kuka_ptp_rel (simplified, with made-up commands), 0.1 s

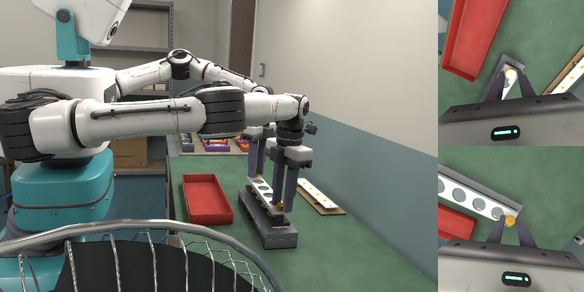R joints 98 9 -101 56 -78 86 -151, 577 -64 120, 0 0 -100, 31 -95 0, 35. L joints 112 20 -127 66 122 -73 161, 579 179 121, 0 -1 -100, 80 60 0, 35. Torso joints 352. Base. Camera 250 -810 483, 19 95 -26, 98 -18 5

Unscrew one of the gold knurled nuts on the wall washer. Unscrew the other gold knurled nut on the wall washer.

R: PTP_REL {A1 -0.01, A2 0.02, A3 -0.06, A4 -0.07, A5 0.09, A6 -0.03, A7 1.86}
L: PTP_REL {A1 -0.09, A2 0.19, A3 0.32, A4 0.17, A5 -0.36, A6 -0.04, A7 -1.62}
L: GRIP(41.5)
